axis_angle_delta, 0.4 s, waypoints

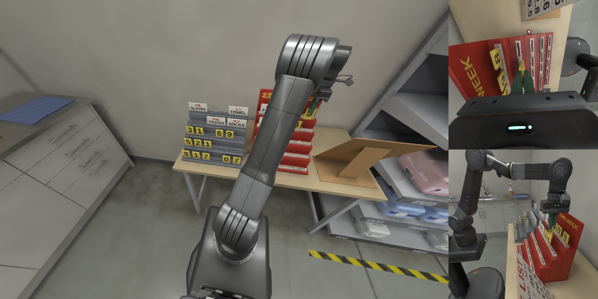R 605 -285 307, 0 1 -100, -100 -1 0, 4. Base. Camera -89 13 702, 67 12 -73, 18 -98 0

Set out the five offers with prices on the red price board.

position: 1.2 -3.2 -4.5; rotation: -0.94 -0.34 -0.07 0.4; gripper: 0.0
base: 0.0 0.0 0.0
